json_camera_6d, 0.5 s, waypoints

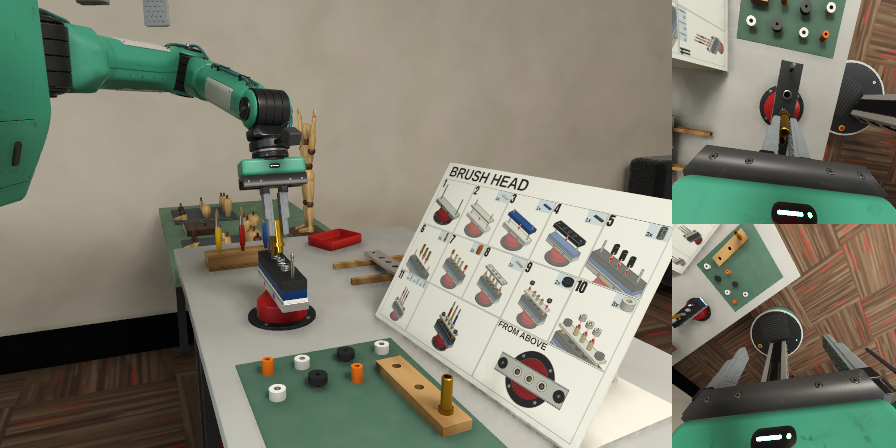R -162 -175 416, 0 97 23, -4 23 -97, 110. L -101 9 920, 10 99 -2, -94 9 -34, 13. Base. Camera 381, -1 -97 -24
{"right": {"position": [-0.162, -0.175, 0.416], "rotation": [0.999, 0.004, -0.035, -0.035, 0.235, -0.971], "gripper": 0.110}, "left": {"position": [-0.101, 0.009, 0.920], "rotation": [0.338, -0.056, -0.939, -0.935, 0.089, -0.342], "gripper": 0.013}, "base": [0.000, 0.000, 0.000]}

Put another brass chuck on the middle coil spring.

{"right": {"position": [-0.162, -0.175, 0.416], "rotation": [0.999, 0.004, -0.035, -0.035, 0.235, -0.971], "gripper": 0.110}, "left": {"position": [-0.101, 0.017, 0.923], "rotation": [0.338, -0.056, -0.939, -0.935, 0.089, -0.342], "gripper": 0.000}, "base": [0.000, 0.000, 0.000]}
